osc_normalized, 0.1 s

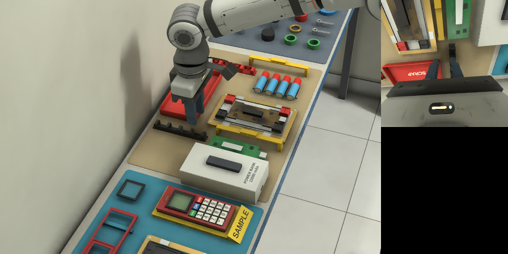R 725 102 47, 0 1 -100, 9 100 1, 29. Camera 387 948 896, 28 -66 -70, -95 -32 -7

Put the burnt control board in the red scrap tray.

[-0.127, -0.074, 0.006, 0.000, 0.000, 0.000, 0.48]
